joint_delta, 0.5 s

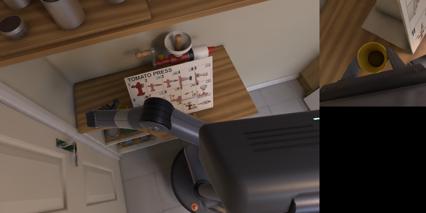R joints -63 61 56 -34 78 -60, 416 439 66, 40 -40 -82, -71 -71 0, 66. Torso joints 570. Base. Camera -21 281 974, 41 -4 -91, -25 -97 -7

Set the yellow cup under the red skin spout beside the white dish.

R500482494502520486490 B500500500
